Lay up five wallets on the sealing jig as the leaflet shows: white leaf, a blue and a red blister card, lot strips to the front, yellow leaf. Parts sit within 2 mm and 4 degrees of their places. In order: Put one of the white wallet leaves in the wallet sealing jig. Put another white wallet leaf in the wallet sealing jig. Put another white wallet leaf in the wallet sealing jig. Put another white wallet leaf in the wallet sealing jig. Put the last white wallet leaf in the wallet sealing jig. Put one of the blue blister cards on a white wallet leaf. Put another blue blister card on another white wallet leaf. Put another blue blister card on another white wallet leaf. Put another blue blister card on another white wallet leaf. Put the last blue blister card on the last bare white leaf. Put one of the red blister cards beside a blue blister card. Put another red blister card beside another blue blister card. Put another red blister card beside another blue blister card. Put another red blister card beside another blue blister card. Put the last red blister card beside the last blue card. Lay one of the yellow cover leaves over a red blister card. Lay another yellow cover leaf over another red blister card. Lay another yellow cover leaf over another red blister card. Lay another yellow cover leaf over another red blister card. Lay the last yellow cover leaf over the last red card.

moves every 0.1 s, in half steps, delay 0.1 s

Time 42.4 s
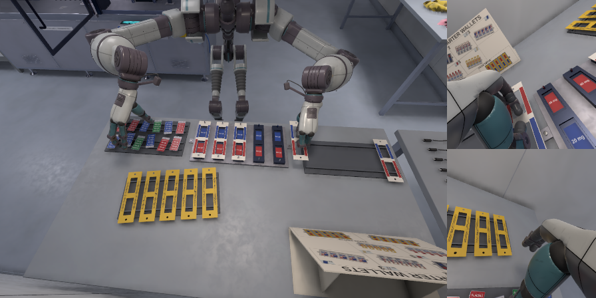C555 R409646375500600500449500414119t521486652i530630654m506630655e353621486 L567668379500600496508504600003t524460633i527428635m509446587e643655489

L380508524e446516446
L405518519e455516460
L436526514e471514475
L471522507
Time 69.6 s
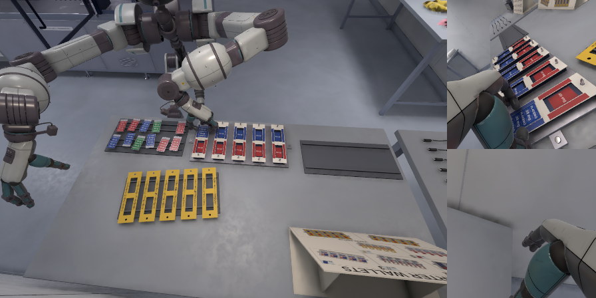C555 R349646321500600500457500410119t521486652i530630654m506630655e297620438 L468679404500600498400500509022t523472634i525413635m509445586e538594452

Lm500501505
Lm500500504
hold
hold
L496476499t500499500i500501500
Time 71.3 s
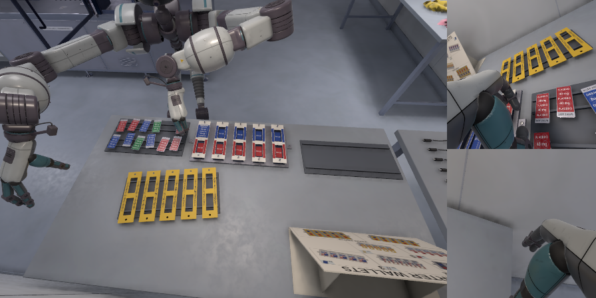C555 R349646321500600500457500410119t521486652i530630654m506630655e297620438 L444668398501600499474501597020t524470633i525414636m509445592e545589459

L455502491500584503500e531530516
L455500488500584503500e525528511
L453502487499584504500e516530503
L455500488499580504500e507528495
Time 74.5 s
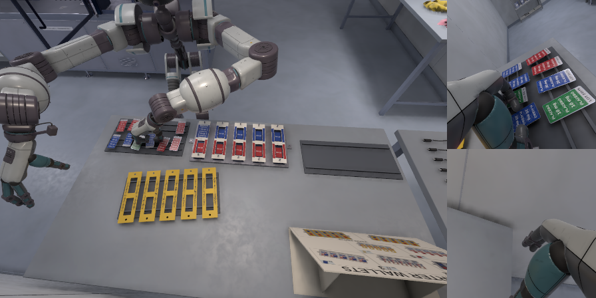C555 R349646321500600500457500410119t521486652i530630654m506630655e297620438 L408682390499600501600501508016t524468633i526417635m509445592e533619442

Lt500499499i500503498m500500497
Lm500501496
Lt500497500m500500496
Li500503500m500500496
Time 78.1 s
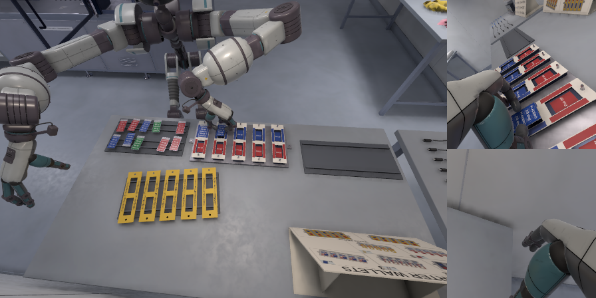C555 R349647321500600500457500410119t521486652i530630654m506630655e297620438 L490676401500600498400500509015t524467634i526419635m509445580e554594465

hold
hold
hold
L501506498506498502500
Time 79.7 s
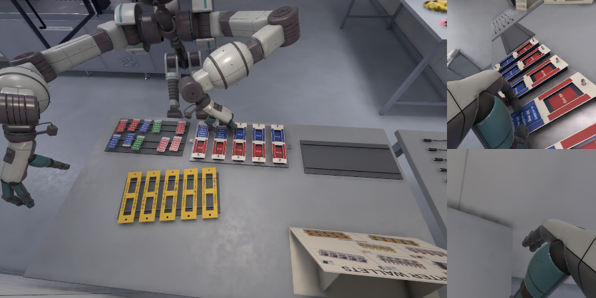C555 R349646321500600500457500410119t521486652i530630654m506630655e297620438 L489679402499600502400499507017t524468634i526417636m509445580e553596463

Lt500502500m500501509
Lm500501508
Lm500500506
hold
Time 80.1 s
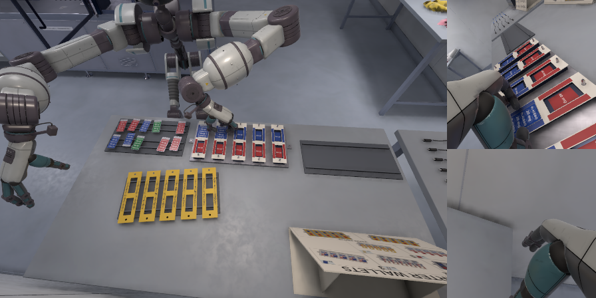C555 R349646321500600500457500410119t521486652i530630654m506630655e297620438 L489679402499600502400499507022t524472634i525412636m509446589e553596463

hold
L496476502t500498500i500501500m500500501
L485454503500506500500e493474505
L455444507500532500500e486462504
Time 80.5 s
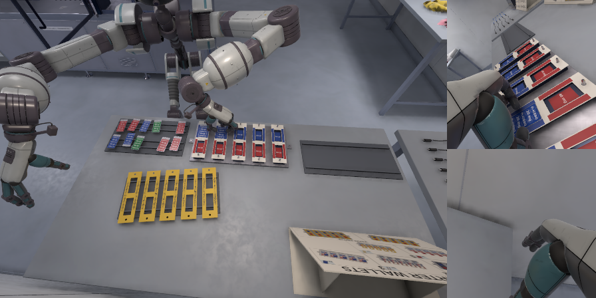C555 R349647321500600500457500410119t521486652i530630654m506630655e297620438 L489678402499600503400499507022t524471634i525412636m509446592e553596463

L427454509500562500500e485464503
L412472512500580500500e490476502
L413486510499582502500e497490503
L420498511499584502500e506498508
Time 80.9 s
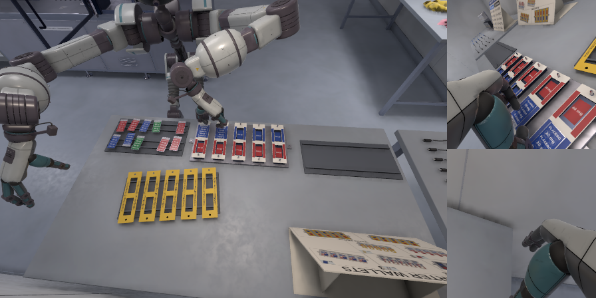C555 R349646321500600500457500410119t521486652i530630654m506630655e297620438 L477669403501600503409500541020t524470634i525413636m509446593e550589464

L424500509499584502500e514502512
L427502512499584504500e525534511
L428500510499584504500e537548513
L434502510499584504500e535542517
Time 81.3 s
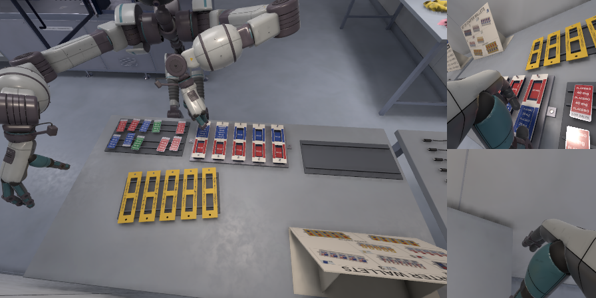C555 R349646321500600500457500410119t521486652i530630654m506630655e297620438 L461668405503600502446500584020t524470634i525413636m509446593e552590465

L435500508499584504500e529528519
L434500510499584504500e527528518
L433500508500584506500e522526514
L435502508500584506500e516526509
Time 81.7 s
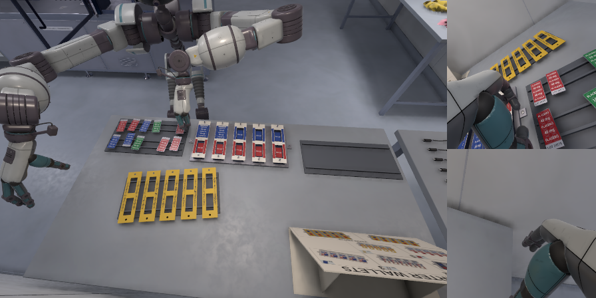C555 R349646321500600500457500410119t521486652i530630654m506630655e297620438 L448668407503600501501499600020t524470634i525413636m509446593e557596467

L435500505500584506500e507522501
L434500507500584506500e501520493
L432500506500582506500e491522482
L431500507500582506500e478522471
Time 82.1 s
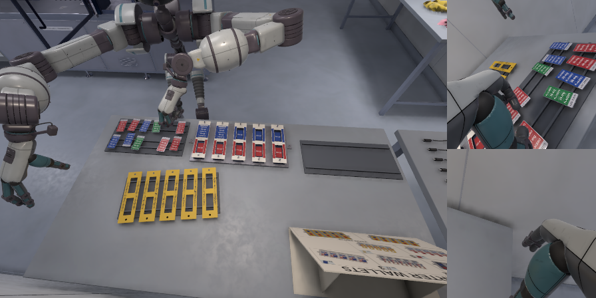C555 R349646321500600500457500410119t521486652i530630654m506630655e297620438 L434668409503600500556499583020t524470634i525413636m509446593e557599466

L428502507502582504500
L423500508502584504500
L417502508503584503500
L410504508503584503500e421556423
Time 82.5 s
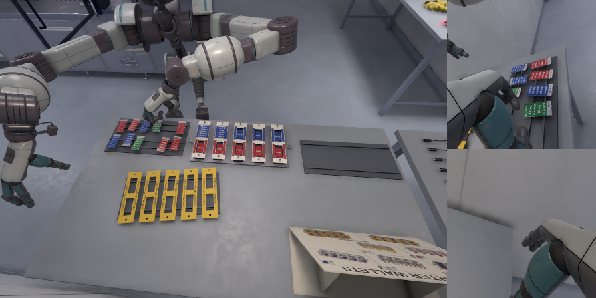C555 R349646321500600500457500410119t521486652i530630654m506630655e297620438 L420668411502600499592499539020t524470634i525413636m509446593e551604458

L403506510503578503500e405552420
L410512510503556503500e412544434
L428518510502530501500e428528452
L459512505502512501500e464510477
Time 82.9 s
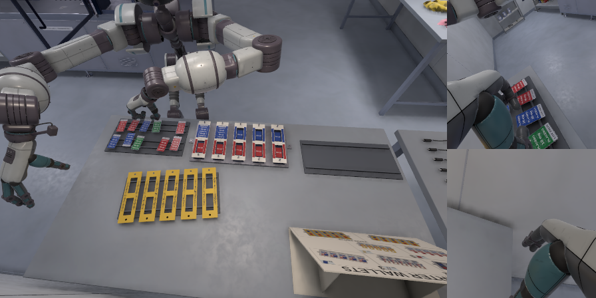C555 R349647321500600500457500410119t521486652i530630654m506630655e297620438 L402669413500600500599500489020t524470634i525413636m509446593e534614443

Le488504492
L500498500
hold
hold
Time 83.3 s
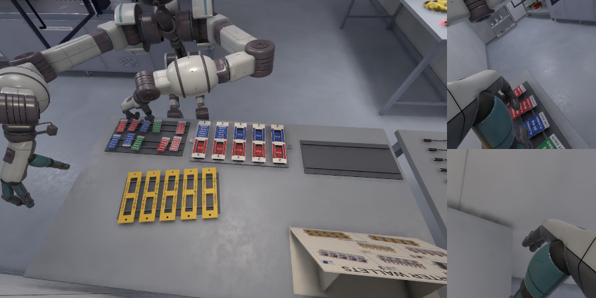C555 R349646321500600500457500410119t521486652i530630654m506630655e297620438 L397671414500600501599500483020t524470634i525413636m509446593e529615440

L500526500
L503550500498500499500
L504564501
L503552500e501520498
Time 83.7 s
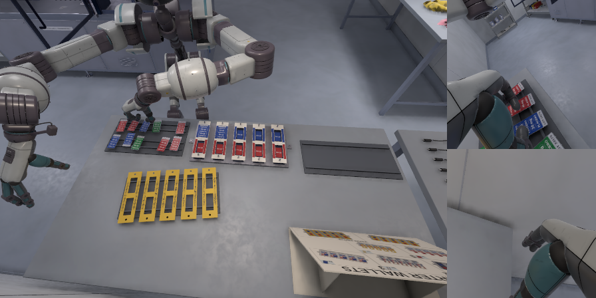C555 R349646321500600500457500410119t521486652i530630654m506630655e297620438 L397675414500600500599500483020t524470634i525413636m509446593e529618440

L499532502
L499512502
hold
Li500502500
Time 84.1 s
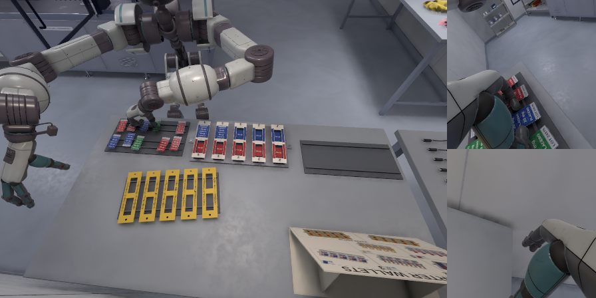C555 R349647321500600500457500410119t521486652i530630654m506630655e297620438 L397683414500600500599500483020t524470634i525413636m509446593e529621440

Lt500496500i501506500
hold
hold
Lt500501499i500501499
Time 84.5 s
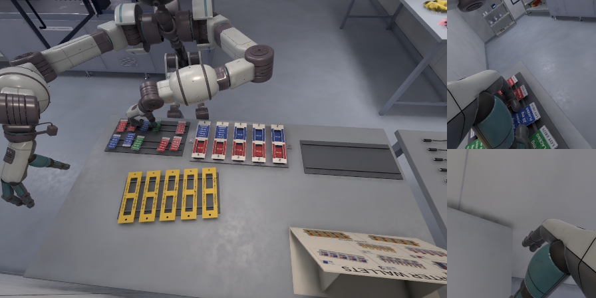C555 R349646321500600500457500410119t521486652i530630654m506630655e297620438 L397683414500600500599500483016t524468634i526417636m509446593e529621440

Lt500498498i500503498m500500497
Lm500501496
Lt500497499i500503499m500501496
Lm500500496
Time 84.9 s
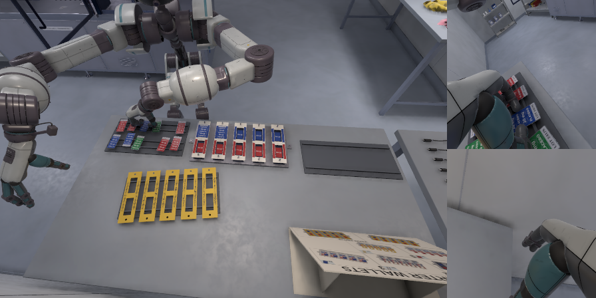C555 R349646321500600500457500410119t521486652i530630654m506630655e297620438 L397683414500600500599500483015t524467633i526418635m509446590e529621440

Lm500500496
Lm500500496
Lm500500496
L500490500
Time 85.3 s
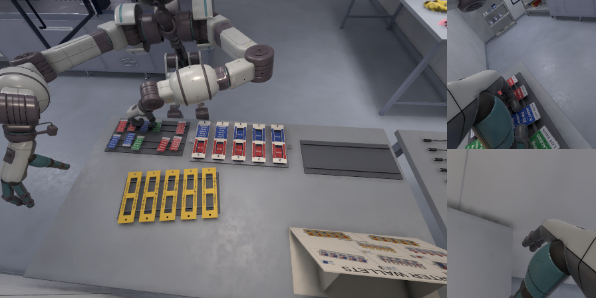C555 R349646321500600500457500410119t521486652i530630654m506630655e297620438 L397683414500600500599500483014t524467633i526418635m509446585e529621440

L500472500m500499497
L513448498
L536430494500498500500e532468521
L573434488e557470538
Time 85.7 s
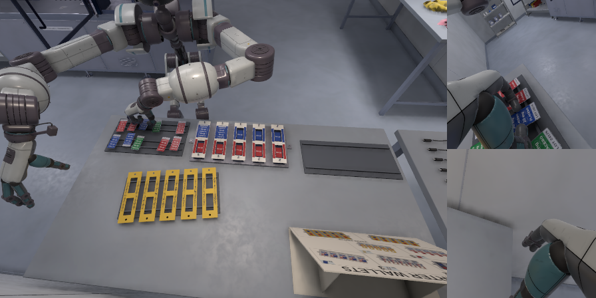C555 R349647321500600500457500410119t521486652i530630654m506630655e297620438 L398678414500600500599500483014t524467633i526418635m509445581e530619440

L604458486500498500500e575486550
L625484482500498500500e587508561
L633496479500496500500e588514566
L635500480e585518570
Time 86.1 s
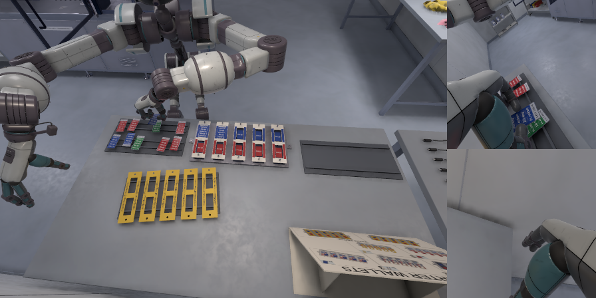C555 R349646321500600500457500410119t521486652i530630654m506630655e297620438 L416668411500600499599500485014t524467633i526418635m509445581e544616450

L632504483500496497500e581522571
L630502482500496497500e571514571
L632500480500496497500e566510571
L633500482498496499500e560508572
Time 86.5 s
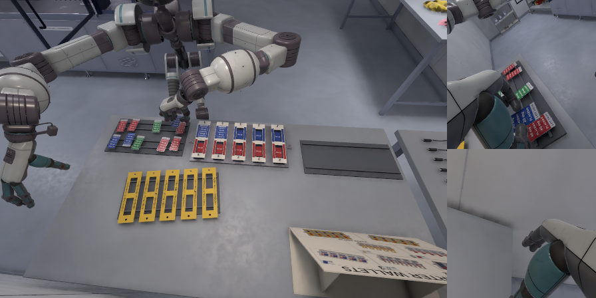C555 R349647321500600500457500410119t521486652i530630654m506630655e297620438 L442668407500600498599500488014t524467633i526418635m509445581e560619464

L633504482e556512571
L633502479501496498500e548508567
L632502480501496498500e541510560
L632502480500496497500e536512557
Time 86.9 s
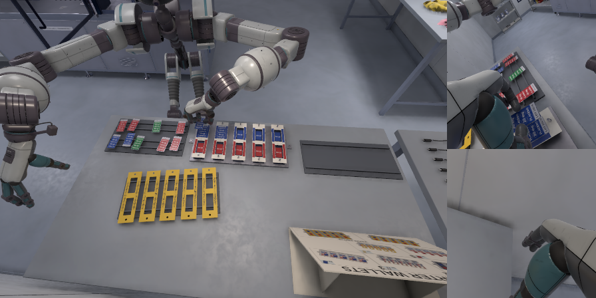C555 R349646321500600500457500410119t521486652i530630654m506630655e297620438 L469668404500600497599500490014t524467633i526418635m509445581e572621479

L632502480e531510553
L630506482500496497500e527508549
L628514482e522506542
L604528486
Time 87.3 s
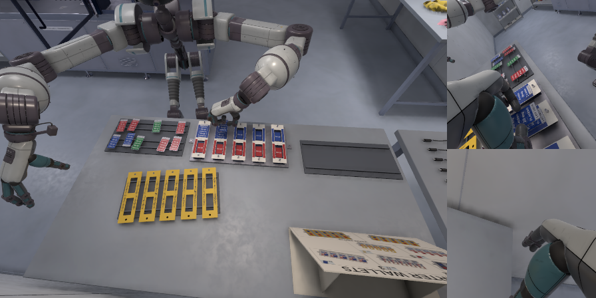C555 R349646321500600500457500410119t521486652i530630654m506630655e297620438 L495668400500600497600500492014t524467633i526418635m509445581e578624490

L567546489
L532544493
L511528496
L501506498498498499500
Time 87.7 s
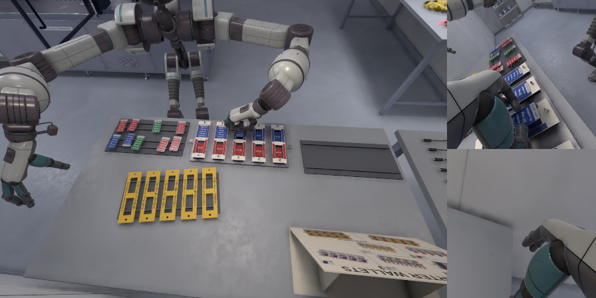C555 R349647321500600500457500410119t521486652i530630654m506630655e297620438 L510675398500600497600500493014t524467633i526418635m509445581e581627495

hold
hold
L500504503503502500500
L499508504
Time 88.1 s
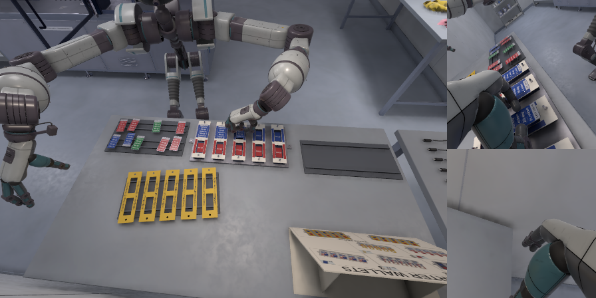C555 R349646321500600500457500410119t521486652i530630654m506630655e297620438 L510676398500600496600499494014t524467633i526418635m509445581e581627495

L499512504503502500500
L499510502
L500508500
L500506500
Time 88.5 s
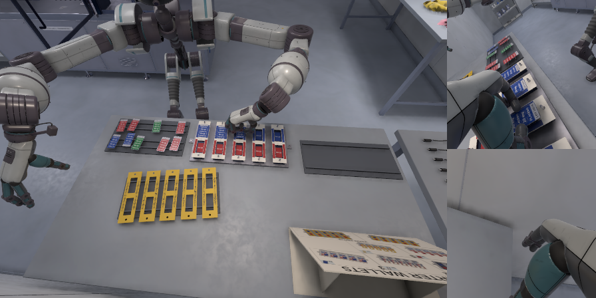C555 R349647321500600500457500410119t521486652i530630654m506630655e297620438 L510678399501600498600499493014t524467633i526418635m509445581e581628494

Lt500499500i500501500
Lt500501500i500499500
hold
Lt500502500i500499500
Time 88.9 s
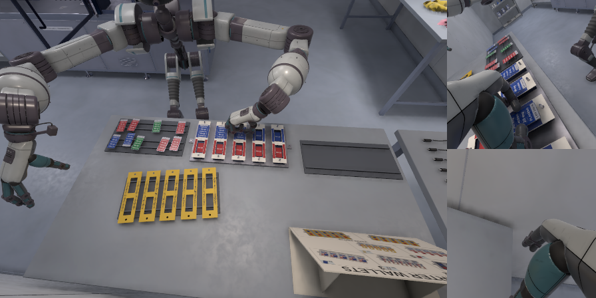C555 R349646321500600500457500410119t521486652i530630654m506630655e297620438 L510679399501600498600499493015t524467633i526418635m509445581e581628494

Li500498500
Lt500503500i499496500m500500501
Lt500503500i499496500m500501506
Lm500500508
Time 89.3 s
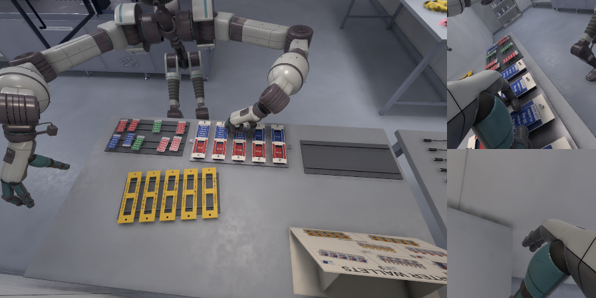C555 R349646321500600500457500410119t521486652i530630654m506630655e297620438 L510679399501600498600499493018t524469633i525415635m509445581e581628494

Lm500500508
Li500499500m500500506
hold
hold
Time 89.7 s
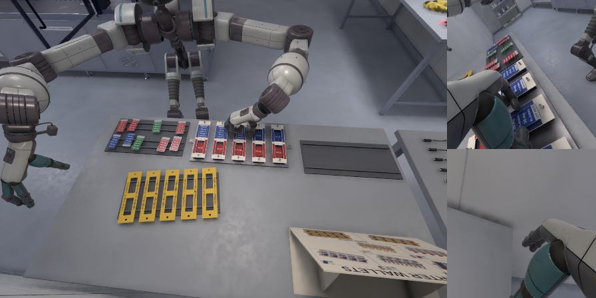C555 R349646321500600500457500410119t521486652i530630654m506630655e297620438 L510679399501600498600499493022t524471633i525413635m509446591e581628494

L498502499501502490500
L497502500500502482500t500498500i500502500
L496500499499502483500t500495500i500505500
hold
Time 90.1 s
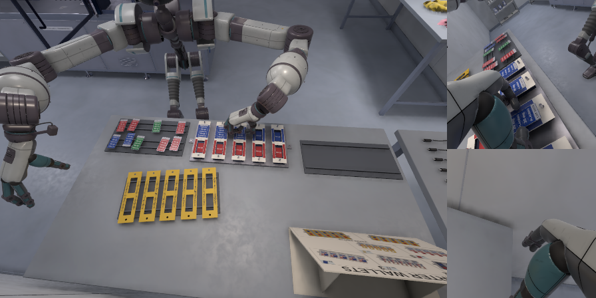C555 R349646321500600500457500410119t521486652i530630654m506630655e297620438 L510679398506600498599494492021t524471633i525413635m509446592e580627493

Lt500501500i500505500
Lt500501500i500500499
L500502500t500498499i500502499m500500497
Lt500496499m500501496
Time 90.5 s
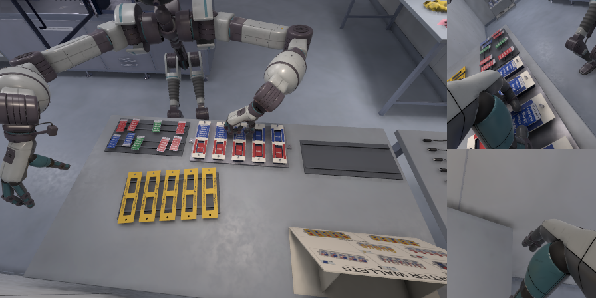C555 R349646321500600500457500410119t521486652i530630654m506630655e297620438 L510679398510599498599490492017t524469633i526418635m509446592e580627492

L500500500i500502500m500500496
L500498500i500503500m500500496
L500496500t500497499m500500496
L500494500m500500496
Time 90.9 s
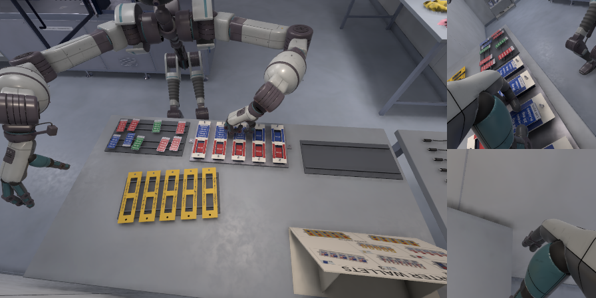C555 R349646321500600500457500410119t521486652i530630654m506630655e297620438 L510679398510599498599490492015t524468633i526418635m509446587e580626492

L500492500t500496499i500502499m500500496e500492500
L498488499i500502500m500499497e500490500
L497486500m500499498e500492500
L497484500t500499500i500498501m500500508e498494499
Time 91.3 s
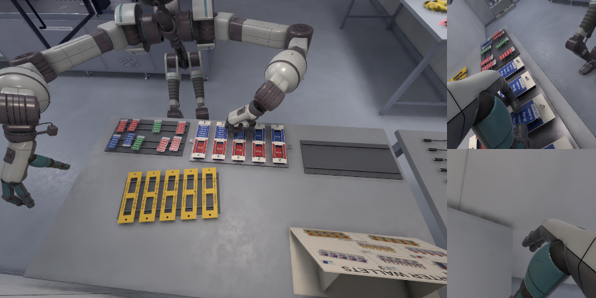C555 R349647321500600500457500410119t521486652i530630654m506630655e297620438 L510677398510599497599490492011t524465633i526421634m509446582e580625492

Lt500499501m500500508
L500496500t500500501m499500508
Lm499499505
Lm500500503
